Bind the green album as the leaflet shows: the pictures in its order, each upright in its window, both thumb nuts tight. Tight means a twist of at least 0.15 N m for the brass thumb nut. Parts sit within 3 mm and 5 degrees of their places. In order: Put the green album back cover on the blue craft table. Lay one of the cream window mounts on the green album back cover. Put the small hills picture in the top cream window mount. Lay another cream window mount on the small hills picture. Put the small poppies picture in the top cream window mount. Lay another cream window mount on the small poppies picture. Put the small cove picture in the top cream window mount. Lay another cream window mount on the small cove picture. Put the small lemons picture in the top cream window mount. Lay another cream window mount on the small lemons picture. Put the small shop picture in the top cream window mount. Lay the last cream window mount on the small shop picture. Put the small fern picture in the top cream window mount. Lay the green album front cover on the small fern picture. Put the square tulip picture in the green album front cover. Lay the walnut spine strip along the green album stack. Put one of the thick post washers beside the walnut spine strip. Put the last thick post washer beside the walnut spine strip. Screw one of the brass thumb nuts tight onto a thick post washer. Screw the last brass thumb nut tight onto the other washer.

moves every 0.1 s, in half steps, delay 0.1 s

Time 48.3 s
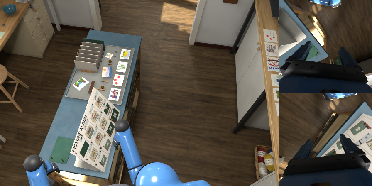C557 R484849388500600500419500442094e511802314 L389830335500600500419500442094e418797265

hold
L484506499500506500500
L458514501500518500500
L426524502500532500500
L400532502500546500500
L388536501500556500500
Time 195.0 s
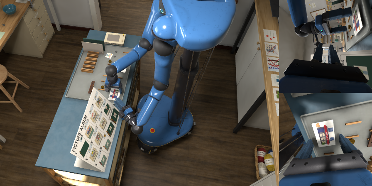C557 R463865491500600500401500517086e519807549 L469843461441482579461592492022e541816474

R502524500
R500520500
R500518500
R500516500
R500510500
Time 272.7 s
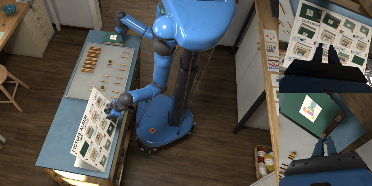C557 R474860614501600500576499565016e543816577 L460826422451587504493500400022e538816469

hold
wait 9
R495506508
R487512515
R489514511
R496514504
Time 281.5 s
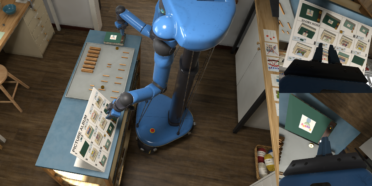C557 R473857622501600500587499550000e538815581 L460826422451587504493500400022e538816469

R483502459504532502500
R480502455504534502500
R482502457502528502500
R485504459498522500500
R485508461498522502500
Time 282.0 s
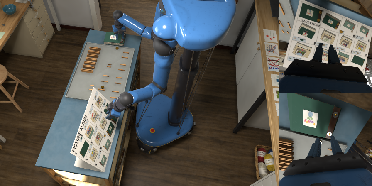C557 R468857612500600503596499526035e540816579 L460826422451587504493500400022e538816469

R485512463498522504500
R487522465496524502500
R485532467496528500500
R486536473498526498500
R488532479498522498500
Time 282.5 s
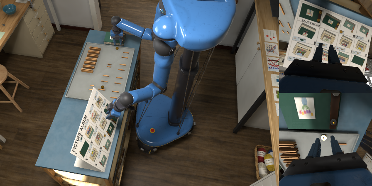C557 R464863602499600501600501503035e540816578 L460826422451587504493500400022e538816469

R493518489498512498500
hold
hold
hold
hold
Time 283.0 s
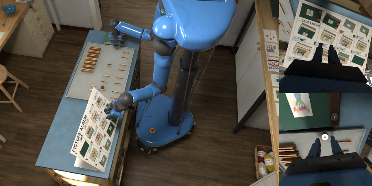C557 R463867600500600500600500495035e539816578 L460826422451587504493500400022e538816469

hold
hold
R500514500500502500504
R498526498
R498526498
R498520500
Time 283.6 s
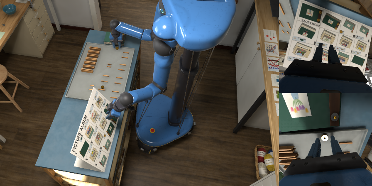C557 R463870600501600500600499494035e539816578 L460826422451587504493500400022e538816469

R500518500
R502516500
R502510500
hold
R500500500
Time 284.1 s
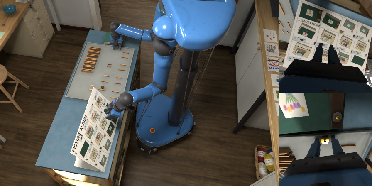C557 R463874600500600500600500494039e539816578 L460826422451587504493500400022e538816469

R500500500500502502461
hold
R500498500500500500500
hold
hold
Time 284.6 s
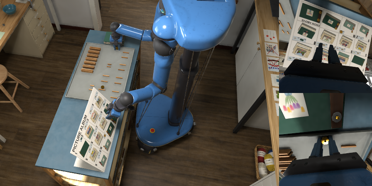C557 R463874600500600500600500494022e540816578 L460826422451587504493500400022e538816469

R500500500
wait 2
R500474502500498500500
R502450504500494500500
R507446509502486500500
R512452519504476500500
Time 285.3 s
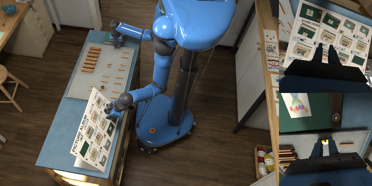C557 R463867601500600500600500497022e540816578 L460826422451587504493500400022e538816469

R517454541506466502500
R525456562508458503500
R529468566504456506500
R533480563500458504500
R540490571496456496500
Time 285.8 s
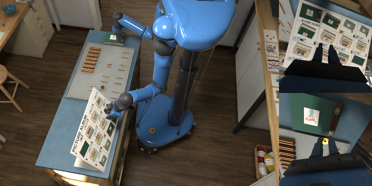C557 R468857612496600504596503529022e542816578 L460826422451587504493500400022e538816469

R543500579495454490500
R531514562497466492500
R517526535500480494500
R507520513
hold
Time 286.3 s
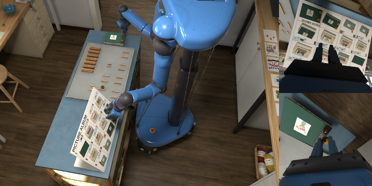C557 R477859629500600499581500559022e539815581 L460826422451587504493500400022e538816469

hold
hold
hold
hold
hold
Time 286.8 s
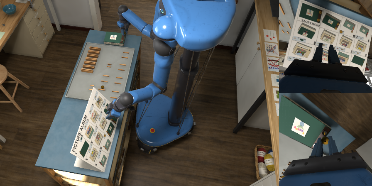C557 R477860629500600500581500559022e539815581 L460826422451587504493500400022e538816469

hold
hold
R493506511
R488512519
R489514515
R497516506
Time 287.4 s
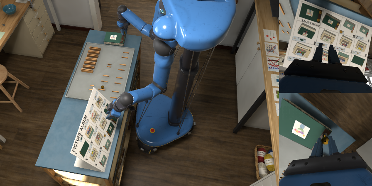C557 R475862632500600500581500559022e537815583 L460826422451587504493500400022e538816469

R500514500
R502512500
R500508500
hold
hold
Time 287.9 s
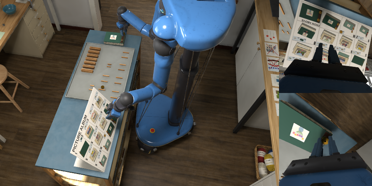C557 R475864632500600500581500559022e537815583 L460826422451587504493500400022e538816469

R498502500500546500500
R498502498500592500500
R498502500500608500500
R498502500500610500500
R498502500500610500500
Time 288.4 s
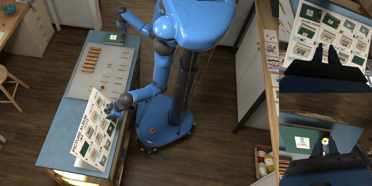C557 R475864632500600500600500509022e537815583 L460826422451587504493500400022e538816469

R498502502500610500500
R498504502500610500500
R498504502500610500500
R498504502500610500500
R500504502500610500500
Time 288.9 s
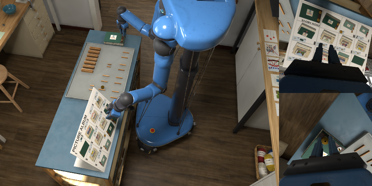C557 R474865632500600500550500413022e536815583 L460826422451587504493500400022e538816469

R500504504500610500500
R502504502500610500500
R502504502500610500500
R502504502500610500500
R504504502500610500500
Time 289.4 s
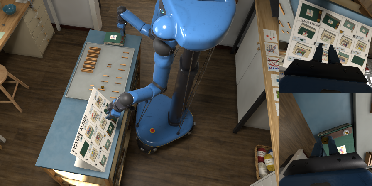C557 R474865633500600500460500408022e536815583 L460826422451587504493500400022e538816469

R504504502500610500500
R504504500500610500500
R504504500500610500500
R504504500500610500500
R504504498500610500500
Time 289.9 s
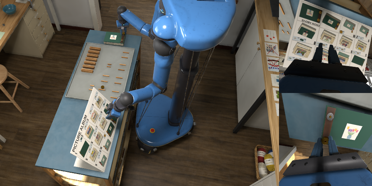C557 R475865634500600500401500488022e536815583 L460826422451587504493500400022e538816469

R504504498500612500500
R504504498500610500500
R502504498500610500500
R502504496500610500500
R502504496500610500500
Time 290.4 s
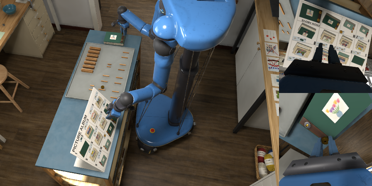C557 R476865633500600500448500585022e537815583 L461826422450587504493500400022e538816469

R500504496500610500500
R500504496500610500500
R500504496500602500510
R500504498500564500500
R500502500500524500500
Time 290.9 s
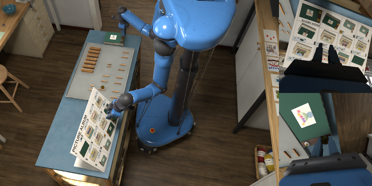C557 R476865632500600500535500594022e537815583 L461826422450587504493500400022e538816469

R500502500
hold
hold
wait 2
R500500500500450500500
R500500502500402500500
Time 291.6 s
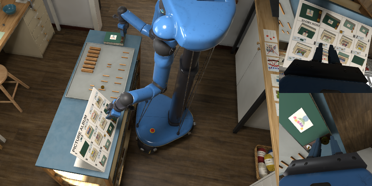C557 R476865632500600500545500589032e537815582 L460826422451587504493500400022e538816469

R500500504500386500500
R500498504500384500500
R498498504500384500500
R498500502498384500500
R498500502498384500500
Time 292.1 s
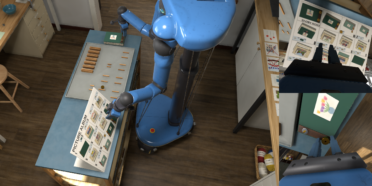C557 R475865633500600500446500584032e537815583 L460826422451587504493500400022e538816469

R498500502500384500500
R498500502500384500500
R498498500500384500500
R496498498500384500500
R496500498500384500500
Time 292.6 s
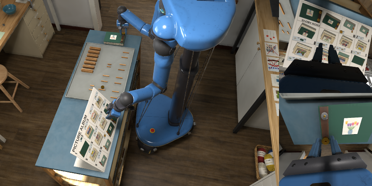C557 R475865633500600500401500490032e536815583 L460826422451587504493500400022e538816469

R498500498500384500500
R498500498500384500500
R500500498500384500500
R500498498500384500500
R500498496500384500500
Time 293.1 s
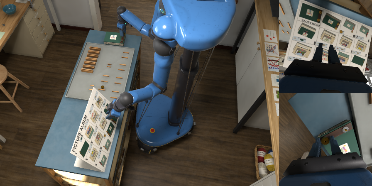C557 R474865633500600500475500403032e536815583 L460826422451587504493500400022e538816469

R500500496500384500500
R502500496500384500500
R502500498500384500500
R502500498500384500500
R502498498500384500500
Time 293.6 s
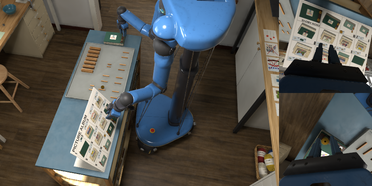C557 R474865632500600500568500427032e537815583 L460826422451587504493500400022e538816469

R504498500500384500500
R504500500500384500500
R504500500500386500500
R502498500500394500468
R502500502500434500500
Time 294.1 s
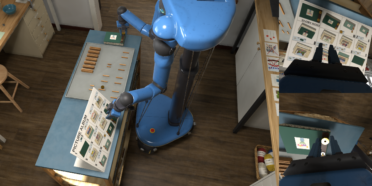C557 R475865632500600500593500537032e537815582 L460826422451587504493500400022e538816469

R500500500500476500500
R500500500
hold
hold
R500500500500508500500
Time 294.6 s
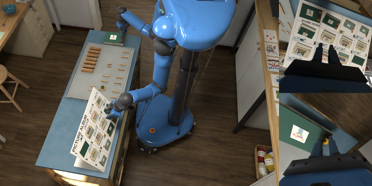C557 R475865632500600500584500555023e537815582 L460826422451587504493500400022e538816469

R500500500500550500500
R498500500500594500500
R498500500500612500500
R498500500500614500500
R498500502500616500500
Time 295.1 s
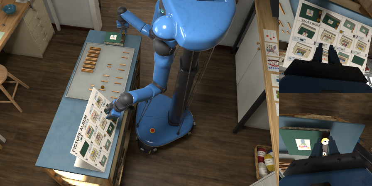C557 R475865632500600500600500499023e537815583 L460826422451587504493500400022e538816469

R498500502500616500500
R498500502500616500500
R498500504500616500500
R500500504500616500500
R500500504500618500500
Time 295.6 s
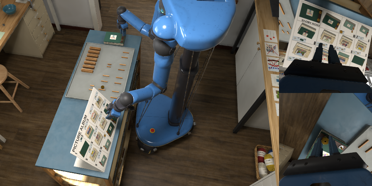C557 R474865632500600500545500411023e536815583 L460826422451587504493500400022e538816469

R500500504500616500500
R502500504500616500500
R502500502500616498500
R502500502500616498500
R504500502500616500500
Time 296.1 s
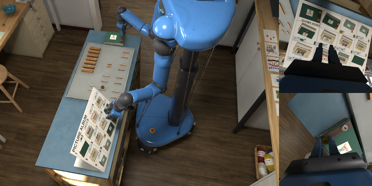C557 R474865633500600500439500420023e536815583 L460826422451587504493500400022e538816469

R504500502500616500500
R504500500500616500500
R504500500500616500500
R504500498500616500500
R502500498500616500500
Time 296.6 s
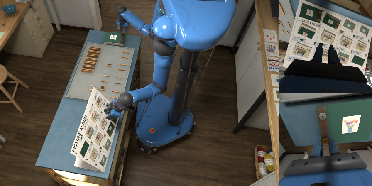C557 R475865633500600500402500519023e537815583 L460826422451587504493500400022e538816469

R502500498500616500500
R502500498500616500500
R500500498500616500500
R500500496500616500500
R500500496500616500500
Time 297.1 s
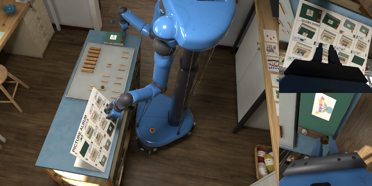C557 R476865633500600500472500596023e537815583 L460826422451587504493500400022e538816469

R498500498500608500510
R498500498500568500508
R500500500500524500500
R500500500
hold
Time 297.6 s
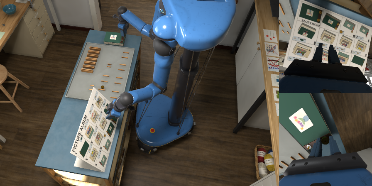C557 R476865632500600500545500589031e537815582 L460826422451587504493500400022e538816469

hold
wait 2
R500500502500450500500
R500500502500402500500
R500500502500386500500
R500500504500384500500
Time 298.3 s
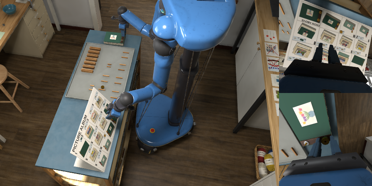C557 R476865632500600500499500600031e537815582 L460826422451587504493500400022e538816469

R500498504500384500500
R498498502500384500500
R498500502500384500500
R498500502500384500500
R496500502500384500500
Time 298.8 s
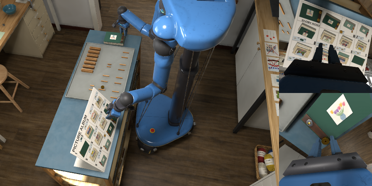C557 R475865633500600500410500544031e537815583 L460826422451587504493500400022e538816469

R496500500500384500500
R498500498500384500500
R498498498500384500500
R498498498500384500500
R498500498500384500500
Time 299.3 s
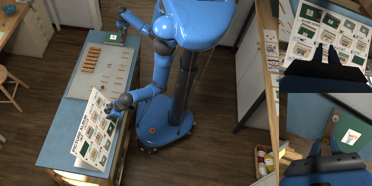C557 R474865633500600500414500448031e536815583 L460826422451587504493500400022e538816469

R498500498500384500500
R498500498500384500500
R500500498500384500500
R502500496500384500500
R502500496500384500500
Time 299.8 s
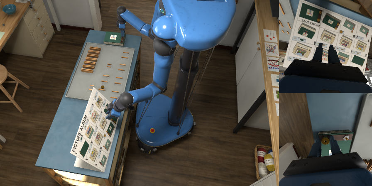C557 R474865633500600500508500400031e536815583 L460826422451587504493500400022e538816469

R502500498500384500500
R502498498500384500500
R504498498500384500500
R504500498500384500500
R504500500500384500500
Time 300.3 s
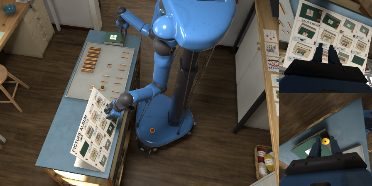C557 R475865632500600500596500473031e537815583 L460826422451587504493500400022e538816469

R502500500500384502500
R502500502500392502469
R502500502500434500500
R502498500500478500500
hold
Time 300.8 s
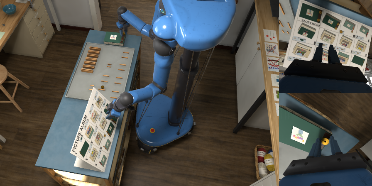C557 R475865632500600500584500554027e537815582 L460826422451587504493500400022e538816469

hold
hold
R500498500500508500500
R498498500500548500500
R498500500500594500500
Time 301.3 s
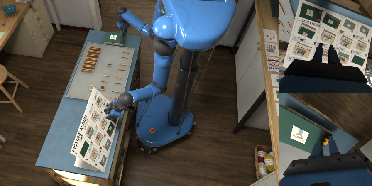C557 R475865632500600500587500549023e537815582 L460826422451587504493500400022e538816469

R496500500500612500500
R496500500500616500500
R496500500500616500500
R496500502500616500500
R498500502500616500500
